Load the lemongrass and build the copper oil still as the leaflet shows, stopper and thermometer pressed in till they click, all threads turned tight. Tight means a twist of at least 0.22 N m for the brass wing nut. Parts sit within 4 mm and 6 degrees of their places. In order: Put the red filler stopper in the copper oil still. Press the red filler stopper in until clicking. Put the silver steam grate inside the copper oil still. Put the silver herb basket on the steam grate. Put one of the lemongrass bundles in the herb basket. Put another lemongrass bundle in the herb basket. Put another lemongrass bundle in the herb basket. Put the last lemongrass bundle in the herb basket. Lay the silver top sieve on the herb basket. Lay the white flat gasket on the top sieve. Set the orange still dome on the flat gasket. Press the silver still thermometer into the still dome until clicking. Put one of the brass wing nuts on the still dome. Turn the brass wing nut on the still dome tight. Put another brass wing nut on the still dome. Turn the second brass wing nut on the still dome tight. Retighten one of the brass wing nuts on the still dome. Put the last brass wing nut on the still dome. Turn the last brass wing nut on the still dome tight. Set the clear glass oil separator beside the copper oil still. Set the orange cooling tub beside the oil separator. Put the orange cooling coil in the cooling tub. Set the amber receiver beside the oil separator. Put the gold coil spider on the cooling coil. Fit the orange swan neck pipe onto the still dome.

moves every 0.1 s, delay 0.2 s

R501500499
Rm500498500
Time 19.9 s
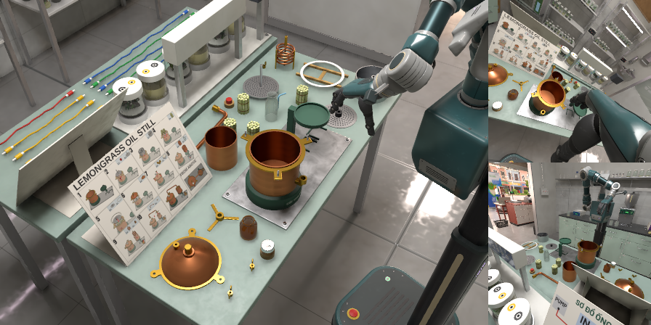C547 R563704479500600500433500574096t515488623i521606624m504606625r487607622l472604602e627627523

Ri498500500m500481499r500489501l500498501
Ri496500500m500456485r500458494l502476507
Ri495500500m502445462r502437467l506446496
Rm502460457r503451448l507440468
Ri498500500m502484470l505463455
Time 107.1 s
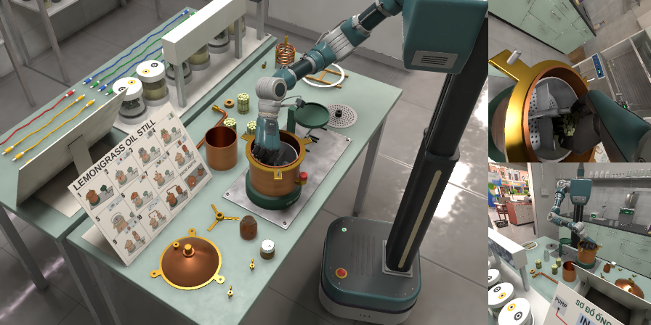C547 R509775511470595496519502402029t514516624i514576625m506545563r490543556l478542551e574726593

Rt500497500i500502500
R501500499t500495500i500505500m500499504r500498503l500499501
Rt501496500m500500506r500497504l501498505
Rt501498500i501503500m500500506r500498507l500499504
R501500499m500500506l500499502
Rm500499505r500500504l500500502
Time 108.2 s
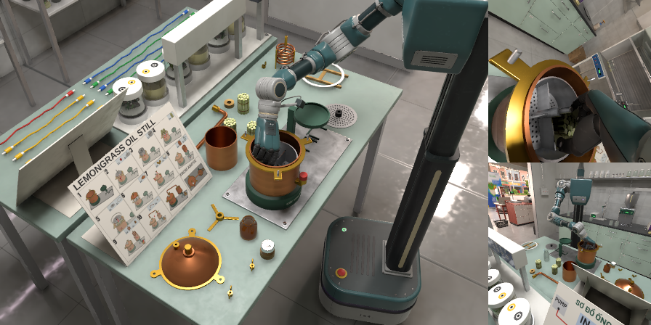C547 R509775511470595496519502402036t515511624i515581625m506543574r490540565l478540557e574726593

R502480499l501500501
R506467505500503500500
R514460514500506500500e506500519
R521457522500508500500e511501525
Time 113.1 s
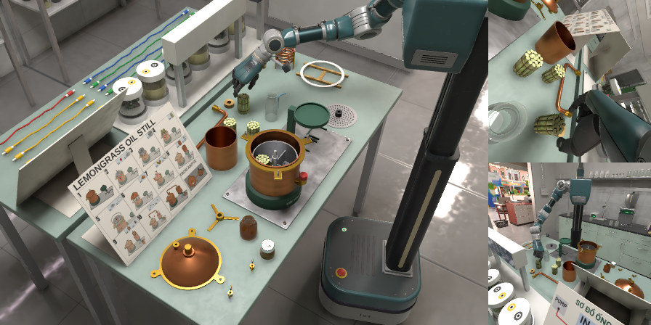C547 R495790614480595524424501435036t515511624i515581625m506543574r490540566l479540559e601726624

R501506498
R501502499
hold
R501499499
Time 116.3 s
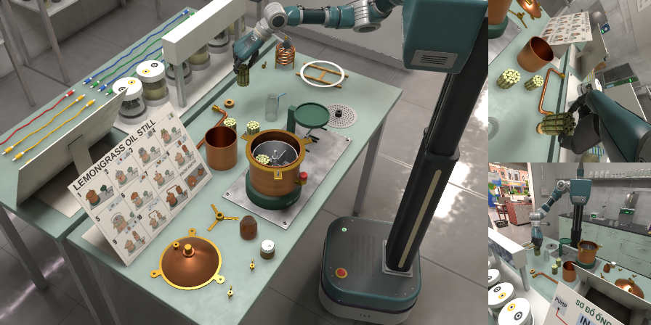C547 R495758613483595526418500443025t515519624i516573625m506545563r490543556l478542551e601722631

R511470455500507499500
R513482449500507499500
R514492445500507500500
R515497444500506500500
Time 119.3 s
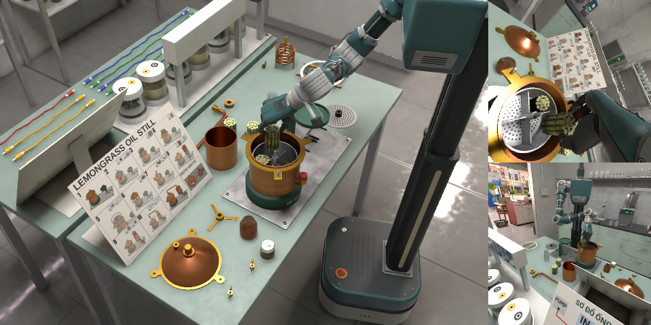C547 R517754523494595532402500481025t515519624i516573625m506545563r490543556l478542551e580732583

R501518500
R501524500
R501529499
R501528499
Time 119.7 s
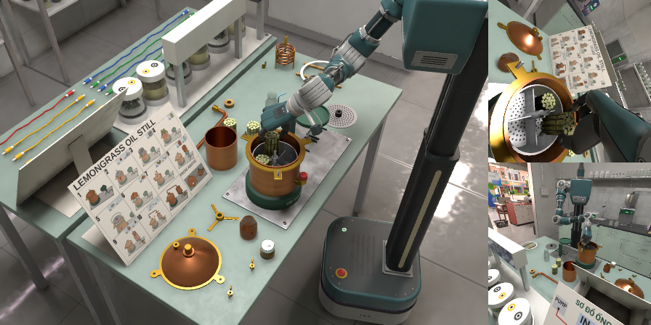C547 R516763523494595532402500481025t515519624i516573625m506545563r490543556l478542551e583733584

R501523499
R501516500
R501511500
R501505499
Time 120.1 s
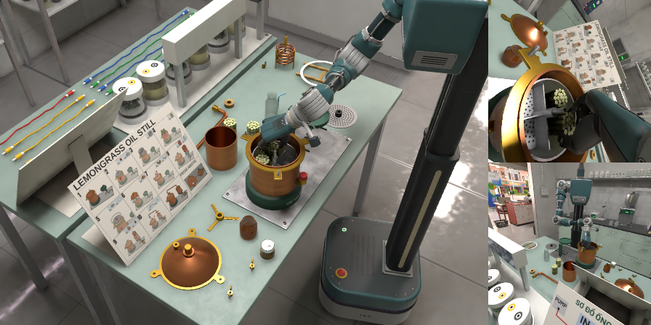C547 R517773523494595532402500481025t515519624i516573625m506545563r490543556l478542551e586735584

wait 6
R501501500
hold
hold
Rt501511498i501489498
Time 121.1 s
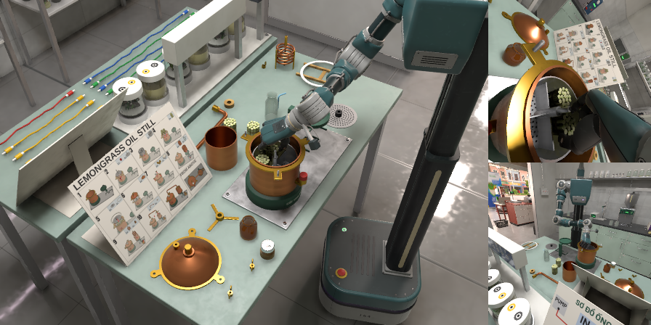C547 R517774523494595532402500481025t515519624i516573625m506545563r490543556l478542551e586735584

Rt500504500i500496500
Rt500499500i500501500
Rt500499500i500501500
Rt500498500i500502500
Rt500498500i500502500
Rt500495500i500506500m500500502r500499501l500499501
Rm500499506l500500503
Rm500498507r500498506l501498505
Rm500499507r500499504l500499503
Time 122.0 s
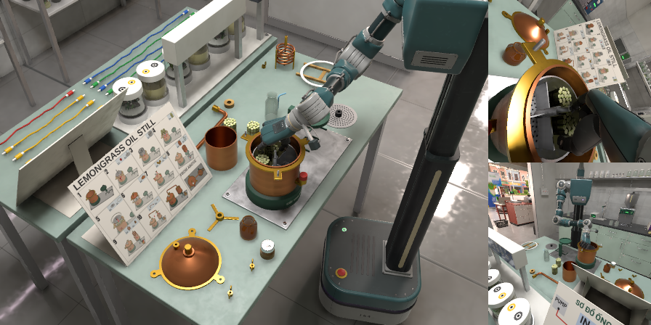C547 R517775523494595532402500481034t515513624i515580625m506544566r490542557l478541552e586735584

Rm500500505r500498506l501498504
Rr500499505
Rm500501502l501499503
hold
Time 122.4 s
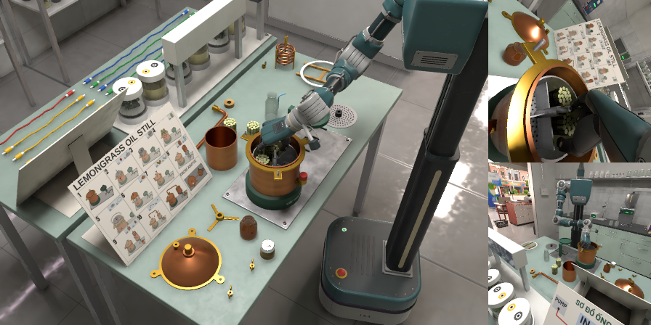C547 R517775523494595532402500481035t515512624i515581625m506543573r490540564l479539558e586735584

Rm500500501r500500501
R501497499e496498502
R501487499
R500474499500499500500
R500461501499495499500
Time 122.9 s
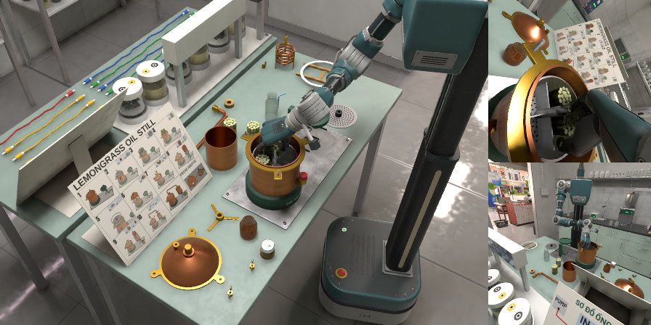C547 R517774523494595532402500481036t515512624i515581625m506543574r490540566l479539559e585735585

R499454506498491498500
R495460522497487497500
R490471538497485496500e492486544
R487484549497486496500e498485553
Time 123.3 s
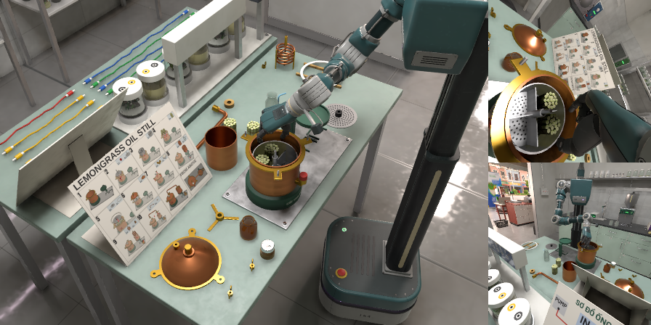C547 R516757525493595529404501472036t515511624i515582625m506543574r490540566l479539559e581732590

R486494553497487496500
R486499553497487497500
R486500552497487497500
R486504552497487497500
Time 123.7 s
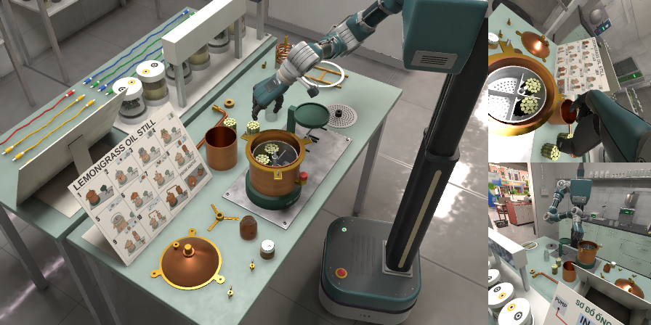C547 R511752546493597523412505452036t515511624i515582625m506543574r490540566l479539559e583725613

R486510550497486496500
R489524541496485496500
R492538530496485496500
R497549516497486496500
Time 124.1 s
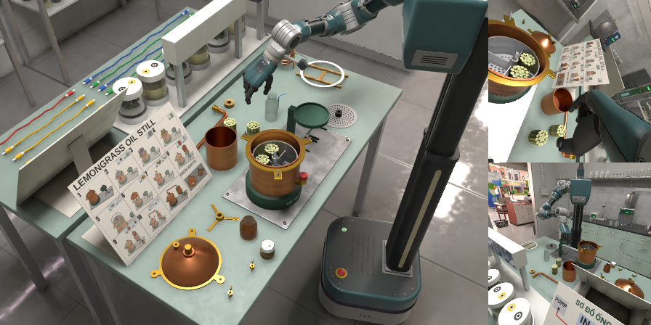C547 R505755567493598517424506435036t515511624i515582625m506543574r490540566l479539559e588717628

R499552505497487497500
R501548499497489498500
R501541499498492499500
R501530499
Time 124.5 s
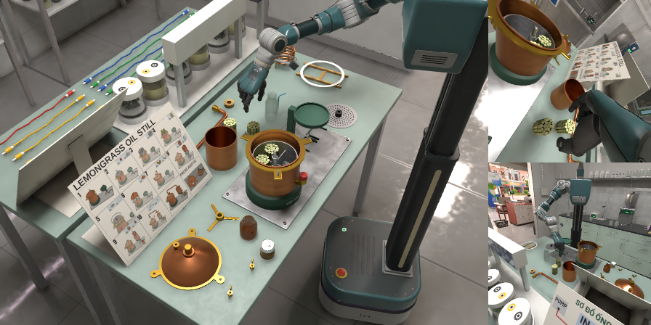C547 R503775574496599511439506421036t515511624i515582625m506543574r490540566l479539559e589719628

R502520499500498500500
R502510499
hold
hold
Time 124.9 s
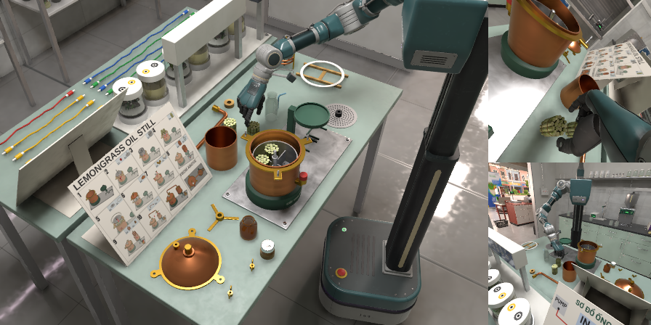C547 R503787574496599509444506417036t515511624i515582625m506543574r490540566l479539559e588721625

hold
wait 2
R500509499
R500519500
R501520500501500500500
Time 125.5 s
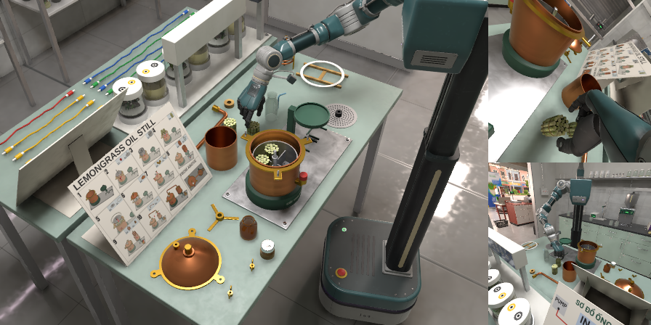C547 R503787574496599509444506417036t515511624i515582625m506543574r490540566l479539559e588721625

R501513499
R501506499
R501502499
hold
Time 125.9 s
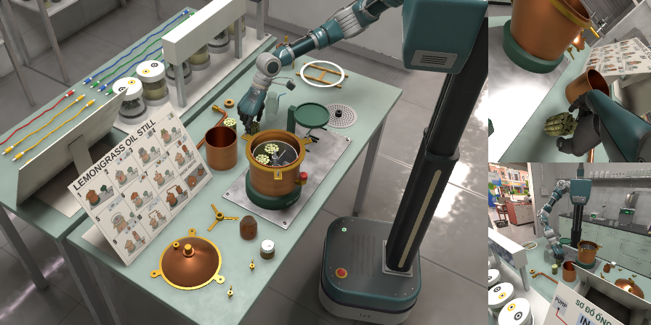C547 R503795574496599510444506417036t515511624i515582625m506543574r490540566l479539559e588723622

hold
Rt500503500i500497500
Rt500505500i500495500
Rt500505500i500495500
Rt500504500i500495500
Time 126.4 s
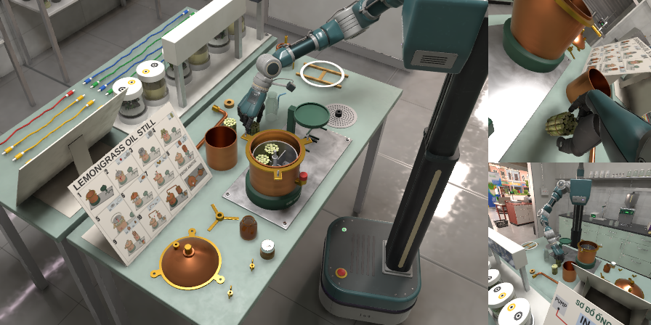C547 R503795574496599510444506417034t515513624i515580625m506543574r490540566l479539559e588723622

Rt500504500i500495500
Rt500504500i500495500
Rt500502500i500498500
Rt500507499i500493499m500500498r500500499l500501499
Rt501513498i501487498m500500497r500500497l501500497
Rt501514498i502486497m500500497l501500497
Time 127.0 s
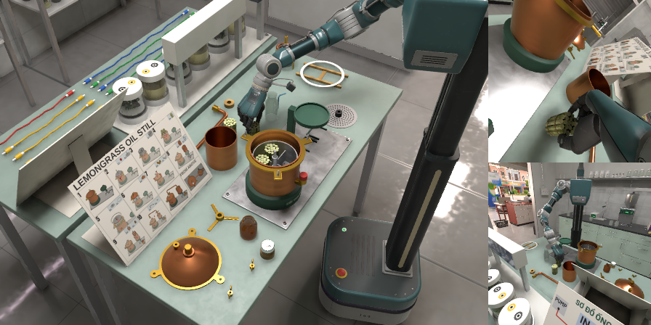C547 R503795574496599510444506417027t515517625i515575626m506543574r490540566l479539559e588723622

Rt501515497i502484496m500500497r500500497l501501497
Rt501516497i502484497m500500497r500500497l501501497
Ri501485497m500500497
Rm500500497r500501497l500500498
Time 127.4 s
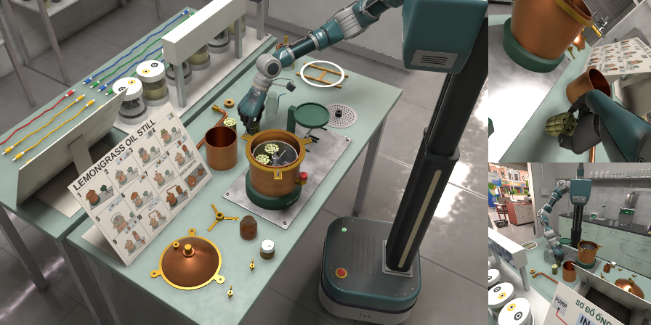C547 R503795574496599510444506417025t515518624i515573625m506543570r490540562l479540555e588723622

hold
R501498499m500500497r500501497l500500498
R501491499
R500484499m500500497r500501498l500501499
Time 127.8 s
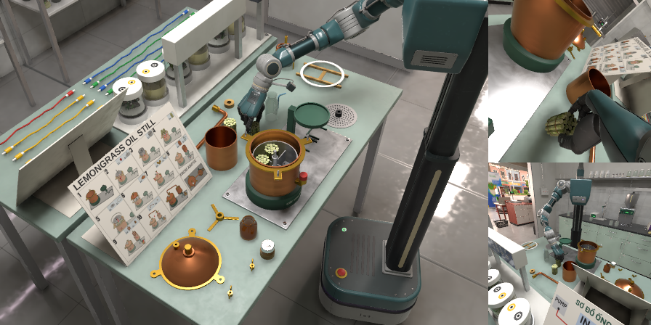C547 R503795574496599510444506417025t515518624i515573625m506544566r490541558l479540553e588723622

R501477497500499500500
R502472495500498500500
R504461491500494500500m500501499r500501499l500501499
R507451486500490500500
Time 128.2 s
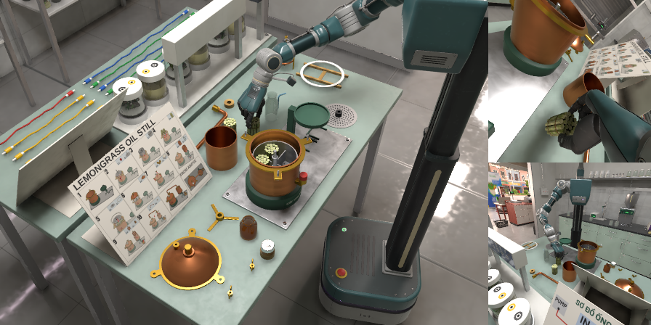C547 R503786573496599510445506417025t515518624i515573625m506544564r490542557l478541552e588721625

R508446482500487500500
R508445482500487499500
R508445481500487499500
R509446480500486499500
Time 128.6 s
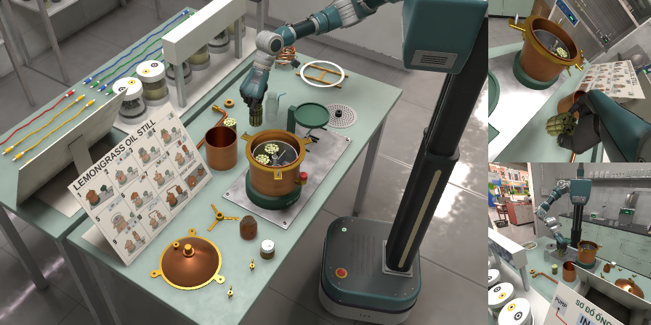C547 R506765567494599509459506409025t515518624i515573625m506545563r490542556l478542551e585715629

R512450474500485499500
R516456467500485499500
R520469457500485500500
R522482451500485500500
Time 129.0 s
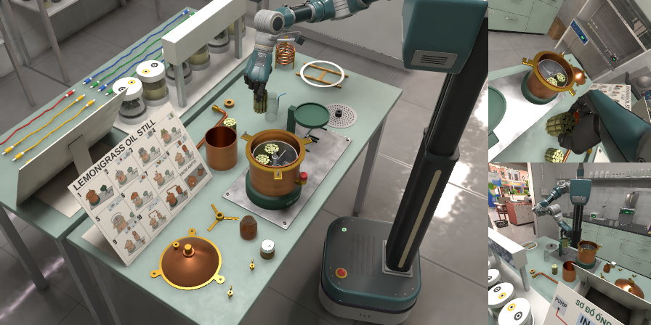C547 R510746559493599508477506403025t515518624i515573625m506545563r490542556l478542551e579710629

R524492447500486499500
R525499447500487499500
R524507448499487500500t500515497r499501500
R523513450499487500500
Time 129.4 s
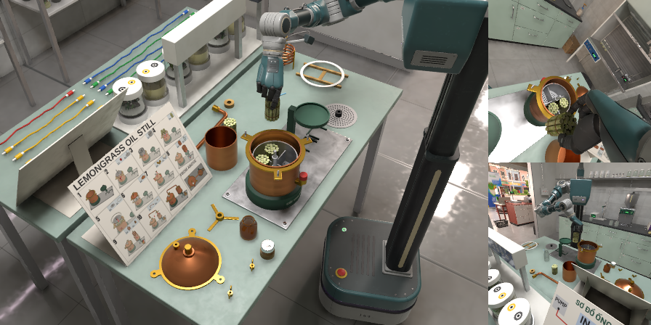C547 R518739538492599507498507400025t515518624i515573625m506545563r490542556l478542551e570710621

R520519457500489500500
R516521466500491500500
R510521480499494500500
R505517491
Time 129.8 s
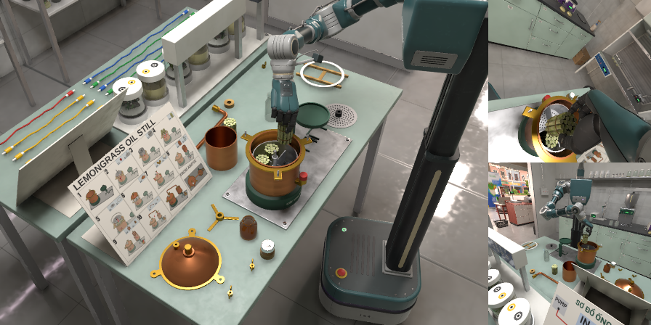C547 R527746518491599505515507401025t515519624i515573625m506545563r490543556l478542551e565714608

R502510497
hold
R501500499
hold
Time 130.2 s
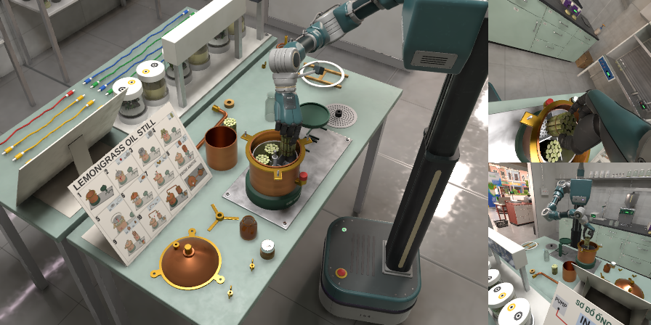C547 R528752515491600504519506402025t514519624i515573625m506545563r490543556l478542551e566717604

hold
R501504500
R501509500501500500500
R501512500
R501512499
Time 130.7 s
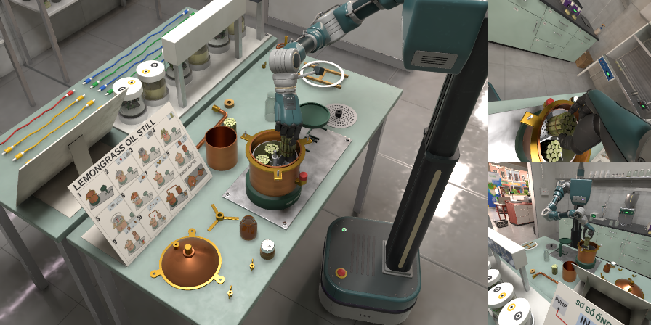C547 R529753515491600504519506402025t514519624i515573625m506545563r490543556l478542551e567717604

R501515499
R502519499
R502525499
R501529499500500501500
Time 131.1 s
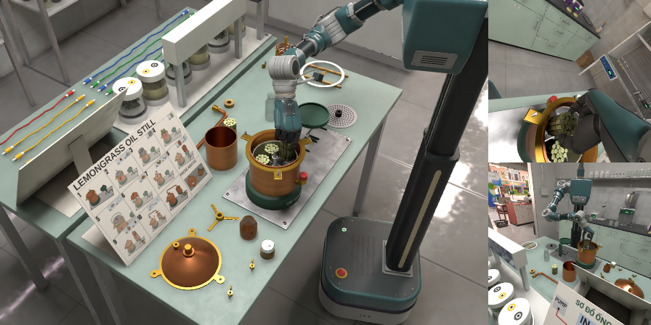C547 R529760515491600505519506402025t514519624i515573625m506545563r490543556l478542551e569719604

R501528499
R501524499
R501517498
R501510498
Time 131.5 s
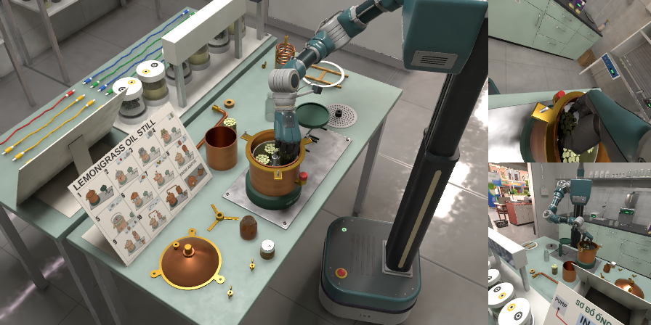C547 R529771515491599505519506402025t514519624i515573625m506545563r490543556l478542551e571722603

R500504499
hold
hold
hold
R501501499
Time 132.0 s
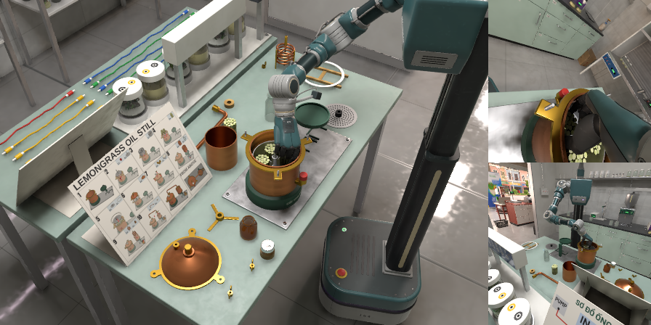C547 R529774515490599504519506402027t515517624i514575626m506545563r490543556l478542551e573723602

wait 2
Rt500508499i501492499
Rt501500500i500500501
Rt500499500i500501500
Rt500499500i500501500
Rt500498500i500502499
Rt500497500i500502500
Rt500494500i500506500m500499504r500498503l500499503
Rt500496500m500498507r500497504
Rm500499508r500498507l501498506
Rt501500500i501502500m500500506l501499504
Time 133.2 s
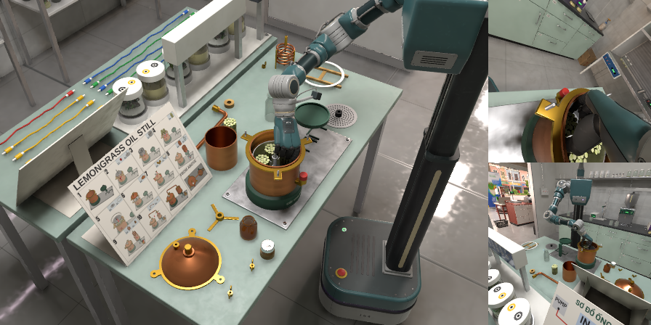C547 R529775515490599505519506402034t514513624i514580626m506544565r490542558l478541552e573723602

Rm500501504r500500504l500500503
Rl500500502
Rm500500502r500500502
Rm500500501
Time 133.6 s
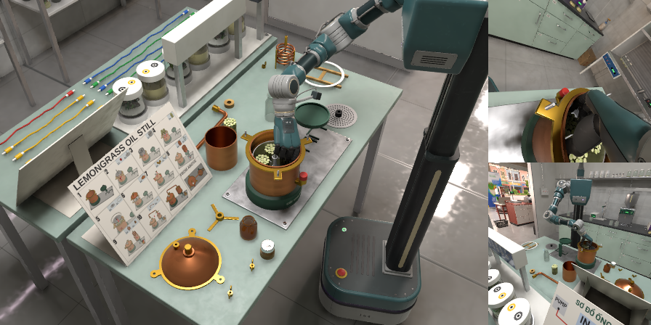C547 R529775515491599505519506402035t515512624i515581626m506543573r490540564l478540557e573723602

Rl501500501
hold
Ri500502499
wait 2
R501487498
R498473498
R487463502500503500500i501502501e485485505
R475461507500507500500i500500501
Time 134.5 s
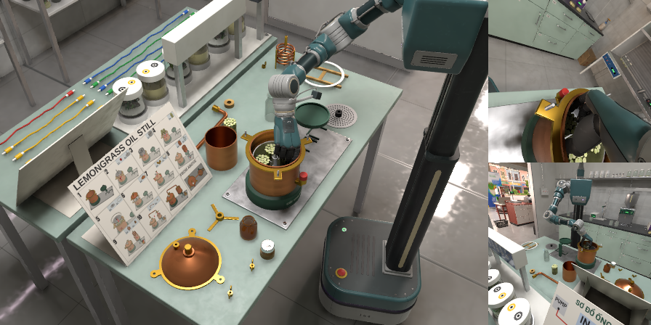C547 R529771515490599504519506402036t515512624i515582625m506543574r490540566l479539559e571722602

R466460511500510500500
R464462513500511500500i500498500
R462465518500512500500
R461470523501512500500i500499500
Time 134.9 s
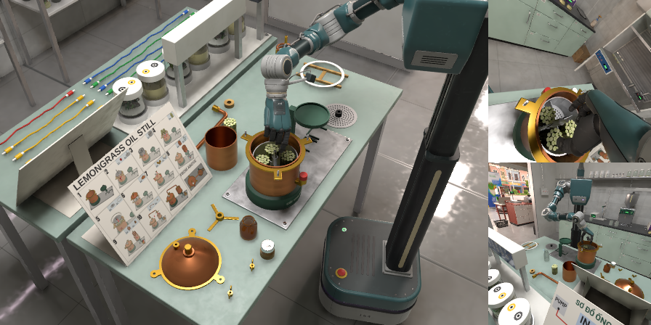C547 R517755519491599505508506400036t515512624i515583626m506543574r490540566l479539559e564714605

R461477530501511500500
R462485536500511500500
R465493540500511500500
R468500542500512501500
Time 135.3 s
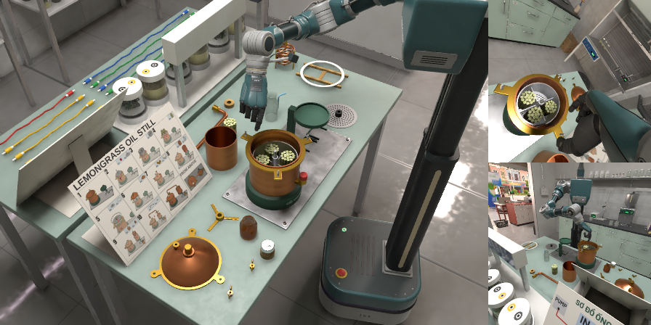C547 R503744528492599507493506400036t515512624i515582625m506543574r490540566l479539559e560709607

R471509543500512501500
R475518543501512500500
R481528540501512500500
R488536537500512501500
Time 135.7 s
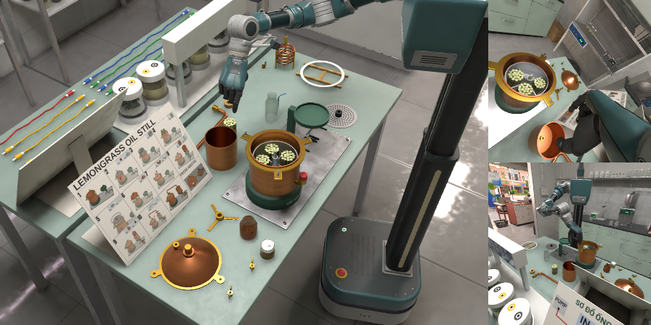C547 R489744547493599507476506403036t515512624i515582625m506543574r490540566l479539559e561706613

R494542533500511501500
R498545530501511501500
R499547528501511500500
R500547526500510500500
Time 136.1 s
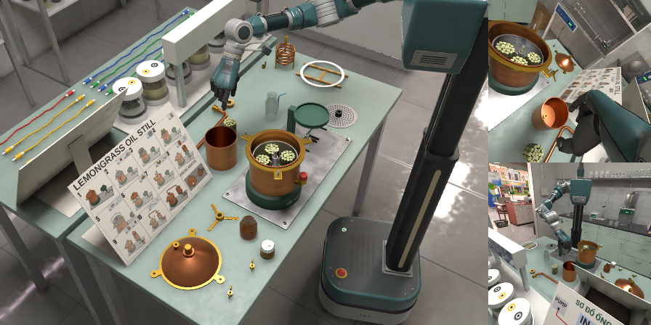C547 R483761565495599509458506409035t515512624i515582625m506543574r490540566l479539559e568711617

R500543522500508501500
R501537517501506501500
R501528509501504501500
R501520503
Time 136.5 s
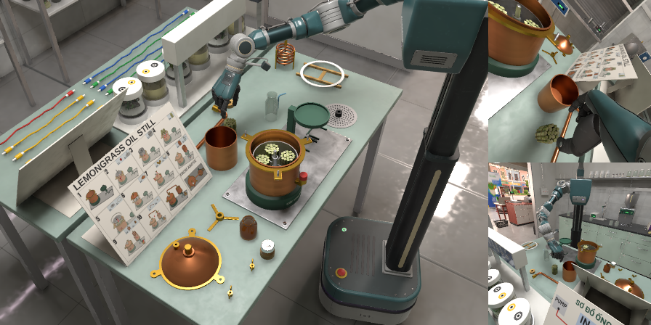C547 R482780576496599509446506416035t515512624i515582625m506543574r490540566l479539559e572716616

R501510500
R501502499500500500500
R501499498
hold
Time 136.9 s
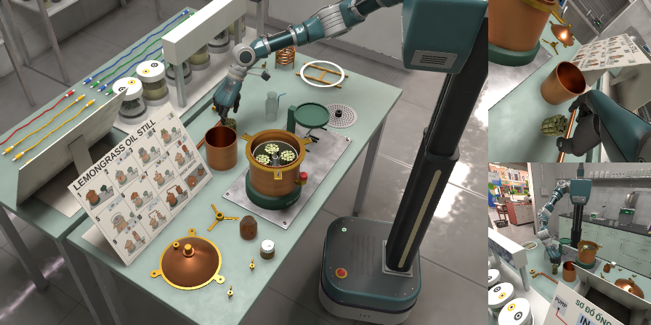C547 R483787578496599510444506417035t515512624i515582625m506543574r490540566l479539559e572717614

hold
R501509499
R501518499500501500500
R501520499
R501514499
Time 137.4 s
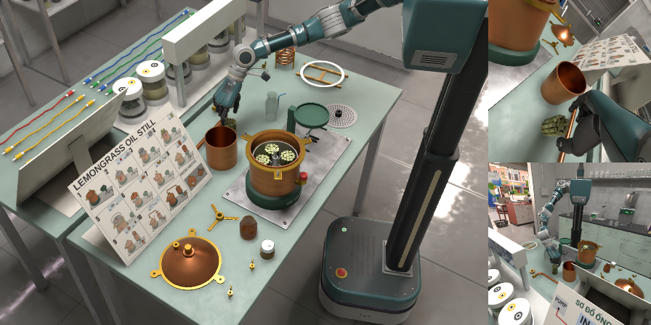C547 R482788578496599510444506417035t515512624i515582625m506543574r490540566l479539559e572717613

R502507499
hold
hold
hold
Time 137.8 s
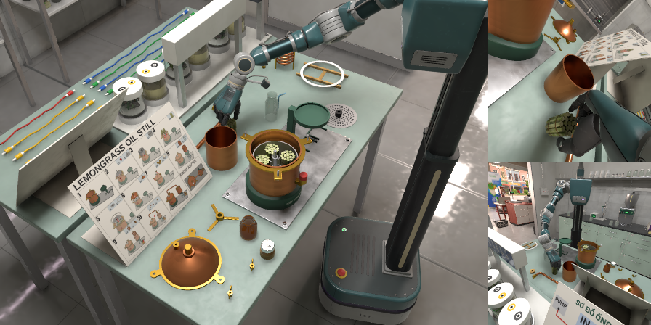C547 R483795578497599510444506418035t515512624i515582625m506543574r490540566l479539559e572719609

hold
hold
R500498499
hold
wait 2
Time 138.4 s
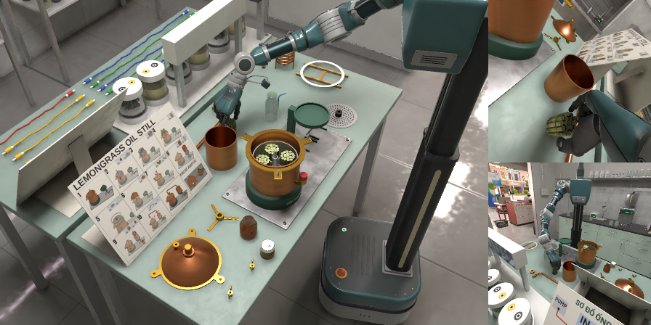C547 R483795578496599510443506418035t515512624i515582625m506543574r490540566l479539559e572719609

Rt500505500i500495500
hold
Ri500495500
Rt500504500i500495500
Ri500495500
Rt499500500i500499500
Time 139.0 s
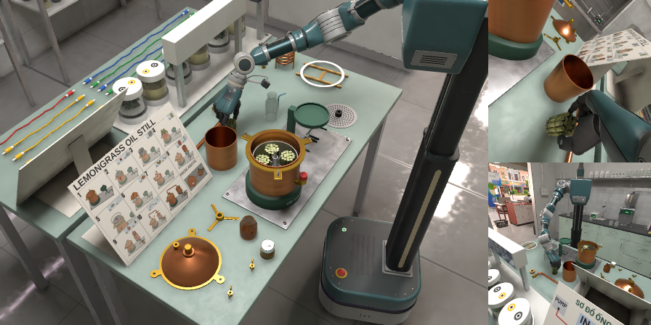C547 R483795578496599510443506418028t515516624i515576626m506543574r490540566l479539559e571719609

Rt500505499i501494499m500500499
Rt500511499i501489498m500500497r500500497l500500498
Rt501515498i501486497
Rt501514498m500500497r500500497l501500497
Rt501515497i501485497m500500497r500500497
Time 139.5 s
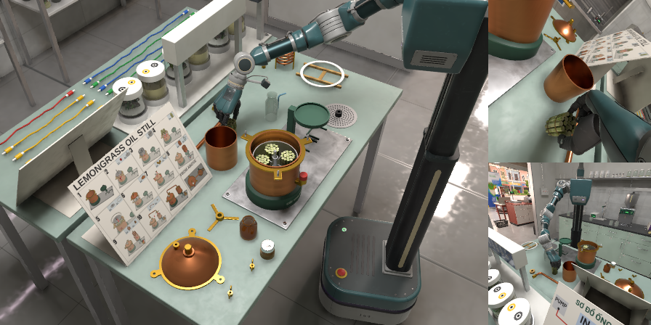C547 R483795578496599510443506418026t515517624i515574625m506543573r490540565l479539559e571719609

Ri502485497m500500497l501501498
Rm500500497r500500497l500500498
Rm500500497l500500498
Rm500500497r500501497l500500498
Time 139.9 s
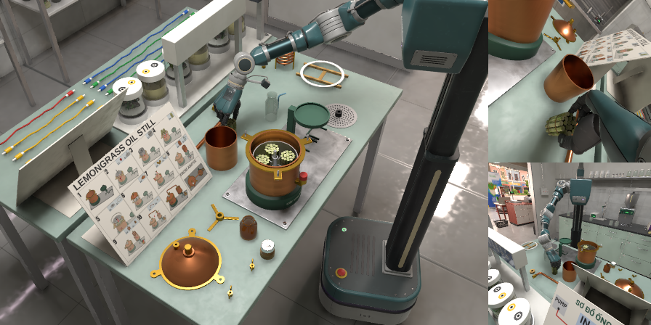C547 R483795578496599510443506418025t515518624i515574625m506544569r490540561l479540555e571719609

R501495499
R501488499m500501497r500501498l500501498e498495507
R501481499
R501477498
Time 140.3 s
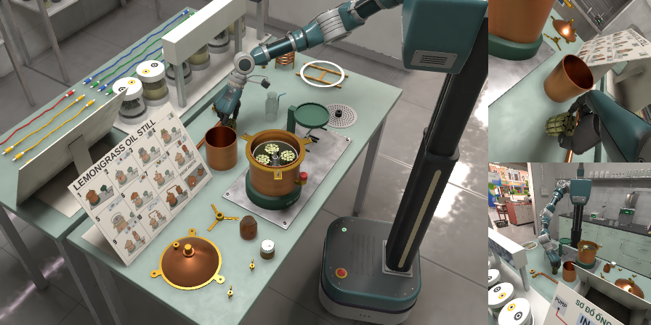C547 R483794578496599510444506418025t515518624i515574625m506544565r490541558l479540553e572718611

R504471493500503500500m500501499r500501499l500501499
R507461487500507500500
R510454482500509500500
R511451480500510500500r500501499
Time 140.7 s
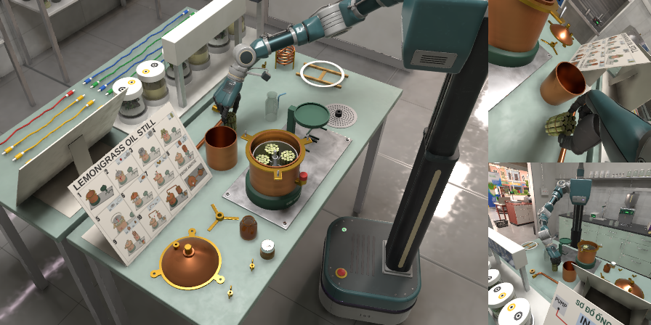C547 R483785577496599510442506419026t515518624i515574625m506545563r490541557l478541551e573716615

R510450479500510499500
R510450479500511499500
R511451477500511500500
R514454473500511500500
